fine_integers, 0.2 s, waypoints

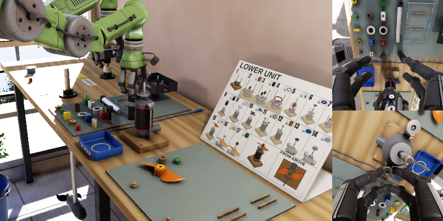R 561 89 151, 0 1 -100, -87 -50 0, 14, tips 18 -15 145, 18 15 145, -18 5 141, -18 -4 141. L 549 240 224, 0 0 -100, 100 0 0, 65, tips 19 41 146, 18 -41 147, -18 -41 147, -18 41 147. Base. Camera 20 -906 555, 52 77 -38, 84 -55 4
56069,8911,15112,-27159,15749,106,1371,1793,-1493,14514,1842,1478,14548,-1842,533,14138,-1842,-388,14128,54915,23993,22385,22174,22201,16,6549,1869,4085,14635,1842,-4063,14656,-1842,-4081,14662,-1842,4093,14677,0,0,0

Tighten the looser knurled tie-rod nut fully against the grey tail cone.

56169,8977,15218,-26674,16577,111,33,1819,1771,12535,1842,-3126,11250,-1842,-2864,11640,-1842,2988,11624,54884,24004,22399,22179,22206,35,6535,1869,4100,14635,1842,-4094,14658,-1842,-4167,14660,-1842,4143,14677,10,8,1
